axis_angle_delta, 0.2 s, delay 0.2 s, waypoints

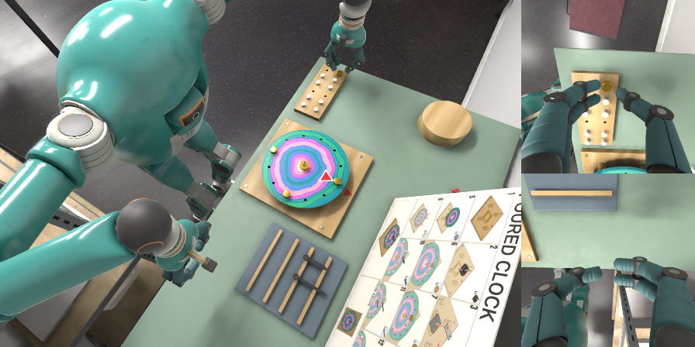R 383 -320 971, 1 1 -100, 0 -100 -1, 15, tips 0 -16 129, 12 15 130, -12 16 130. L 451 332 901, -1 0 -100, 100 -8 -1, 21, tips 0 19 145, 12 -19 147, -12 -18 146. Base. Camera 605 -329 1594, -27 33 -90, 88 46 -10

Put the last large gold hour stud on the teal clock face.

right position: 0.0 0.0 0.0; rotation: 0.50 -0.08 -0.86 0.6; gripper: 1.5; thumb: 0.0 0.0 0.0; index: 0.0 0.0 0.0; middle: 0.0 0.0 0.0
left position: 0.0 -0.1 -0.9; rotation: -0.42 -0.09 -0.90 0.8; gripper: 2.1; thumb: 0.0 0.0 0.0; index: 0.0 0.0 0.0; middle: 0.0 0.0 0.0
base: 0.0 0.0 0.0
